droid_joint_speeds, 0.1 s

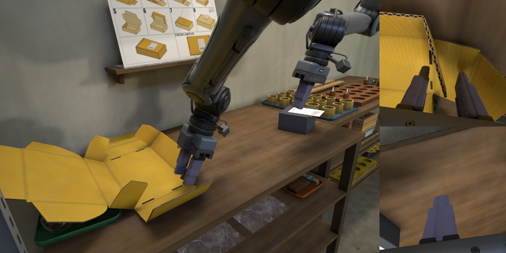R joints 9 30 -74 120 -33 -77 130, 196 -2 171, 22 20 -96, 32 91 26, 0. L joints 8 47 -52 92 -27 -63 149, 358 351 56, 23 32 -92, -92 39 -9, 40. Torso joints 654. Base. Camera 2 729 390, 61 -70 -36, -77 -63 -7

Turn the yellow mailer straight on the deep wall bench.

[0.02, -0.03, -0.03, -0.02, 0.02, 0.00, 0.01, 1.00, 0.01, -0.02, -0.02, -0.02, 0.04, -0.01, -0.02, 1.00, 0.000, 0.000, 0.000, 0.00]
